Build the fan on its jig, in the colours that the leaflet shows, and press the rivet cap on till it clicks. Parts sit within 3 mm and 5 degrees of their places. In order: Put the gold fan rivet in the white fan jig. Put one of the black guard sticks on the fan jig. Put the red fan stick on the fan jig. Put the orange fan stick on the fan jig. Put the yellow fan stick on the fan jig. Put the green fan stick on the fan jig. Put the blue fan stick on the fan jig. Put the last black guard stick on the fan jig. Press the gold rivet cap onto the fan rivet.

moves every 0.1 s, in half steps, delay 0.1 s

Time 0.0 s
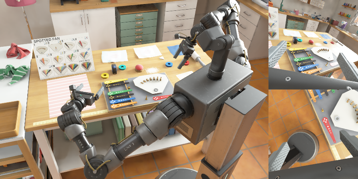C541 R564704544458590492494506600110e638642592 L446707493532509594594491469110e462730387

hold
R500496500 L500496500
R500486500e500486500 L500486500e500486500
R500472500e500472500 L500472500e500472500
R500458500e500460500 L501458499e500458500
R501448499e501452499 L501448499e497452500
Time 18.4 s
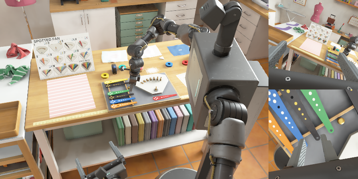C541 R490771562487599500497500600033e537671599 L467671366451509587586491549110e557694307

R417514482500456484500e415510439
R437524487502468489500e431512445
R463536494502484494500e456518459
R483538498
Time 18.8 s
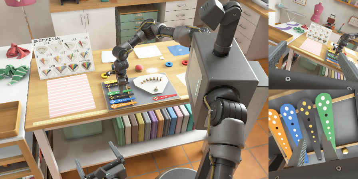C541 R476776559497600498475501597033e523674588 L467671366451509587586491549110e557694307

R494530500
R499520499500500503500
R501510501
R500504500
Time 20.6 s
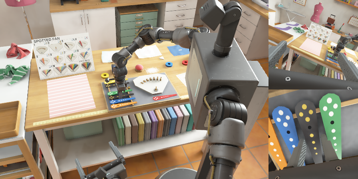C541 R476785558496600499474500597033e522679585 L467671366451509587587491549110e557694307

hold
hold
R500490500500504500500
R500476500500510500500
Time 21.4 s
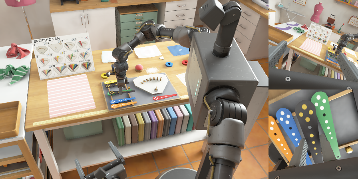C541 R480772561495600500498500600028e527673592 L467671366451509587587491549110e557694307

R605486569500554497500
R612500575499552499500
R608502574499550499500
R600500568500546500500
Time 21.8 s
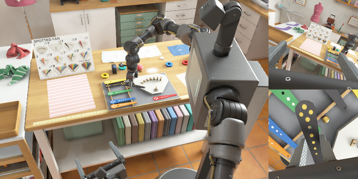C541 R501771575496600501533500594028e547670604 L467671366452509587587491549110e557694307

R590498558500544500500
R578500550500538500500
R564502543500530500500
R553504536500524500500
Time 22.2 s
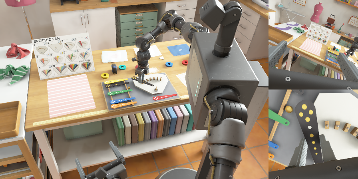C541 R517771586496600503557500582028e562665610 L467671366451509587587491549110e557694307

R536508526499516499500
R519512514
R506512505500502500500
R501508501
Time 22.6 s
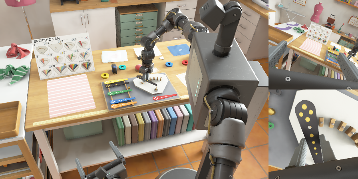C541 R522773589496600502563500578028e566665611 L467671366451509587587491549110e557694307

hold
hold
hold
R500504497
R501508496
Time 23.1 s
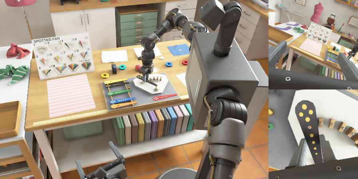C541 R522773589496600503563500578028e566665611 L467671366451509587587491549110e557694307

R500510497
R501508499500502500500
R500508500
R500508500
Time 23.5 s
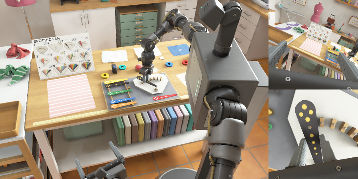C541 R522775589496600503563500577028e565666611 L467671366451509587587491549110e557694307

R500512500
R500514500
R500514500
R500514500e491502498
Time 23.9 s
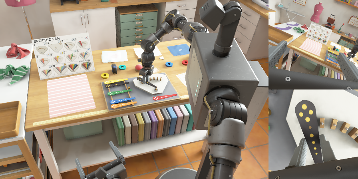C541 R522777589496600503563500577028e564667610 L467671366451509587587491549110e557694307

R500516500
R500516500
R503516500
R500514500
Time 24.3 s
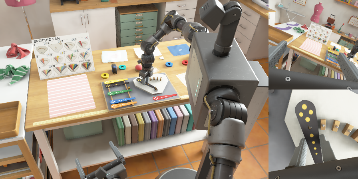C541 R522781589496600503563500577028e563668610 L467671366451509587587491549110e557694307

hold
R500502500
hold
hold
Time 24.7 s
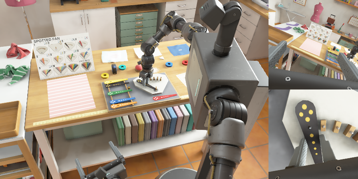C541 R522782589496600503563500577028e562669610 L467671366451509587587491549110e557694307

R500500500500500500510
hold
hold
hold
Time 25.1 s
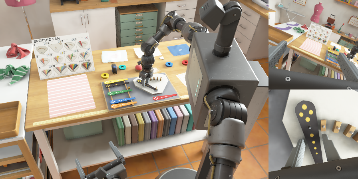C541 R522782589496600503563500577038e562669609 L467671366451509587587491549110e557694307

R500490500500496500500
R500474500500486500500
R501458499510476506500
R505450497527468518500
R516456488541462526500
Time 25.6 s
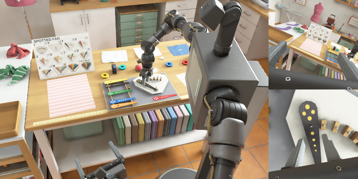C541 R522777589493600506554498584038e566665611 L467671366451509587587491549110e557694307

R531470471549458530500
R537482464544462523500
R531492471529476512500
R519498482513486503500
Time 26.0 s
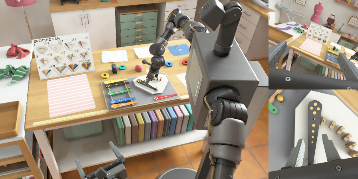C541 R528771584472591530533479592038e569667611 L467671366451509587587491549110e557694307

R515502486507490501500
R515500486506490500500
R515500486507490501500
R515498486507490501500
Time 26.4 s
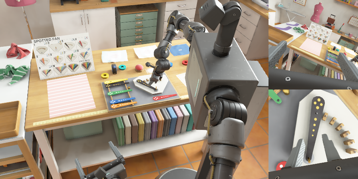C541 R531771581469589533526474593038e570668611 L467671366451509587587491549110e557694307

R516500485506490500500
R513500485506490500500
R512500487507490501500
R510500480507490501500
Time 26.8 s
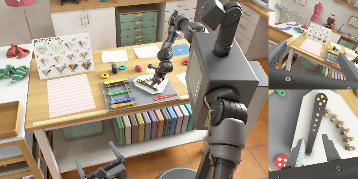C541 R533771578467588535520470593038e572670611 L467671366451509587587491549110e557694307

R512500481506490500500e518520497
R526498477504484493500e520516499
R551498460500472482500e510502501
R563502438493460472500e483494498
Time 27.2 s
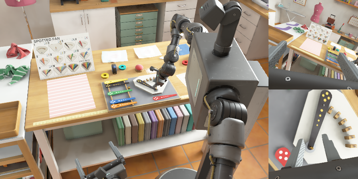C541 R538771574467587535510466594038e574672611 L467671366451509587587491549110e557694307

R552508442485464471500e460490497
R540514461483472471500e459490495
R537518474481478473500e471488496
R535524478477482472500e486490498
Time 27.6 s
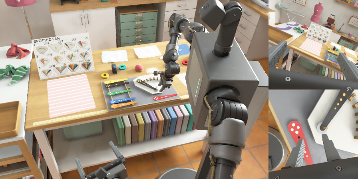C541 R547772563477595520482476595038e568670610 L467671366451509587586491549110e557694307

R530538478471490469500
R520546483470496471500
R509542490479500481500
R503528497
